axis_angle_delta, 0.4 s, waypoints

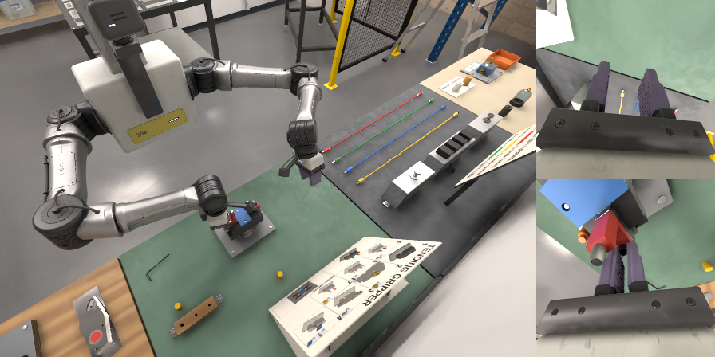R 511 -1 131, 0 0 -100, 92 -40 0, 8. L 580 311 196, 32 4 -95, -94 8 -32, 38. Base. Camera 893 -89 868, -47 34 -81, 59 81 0

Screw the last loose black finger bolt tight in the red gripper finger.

right position: -0.7 0.9 0.0; rotation: 0.00 0.00 -1.00 55.2; gripper: 0.0
left position: 0.0 0.0 0.0
base: 0.0 0.0 0.0
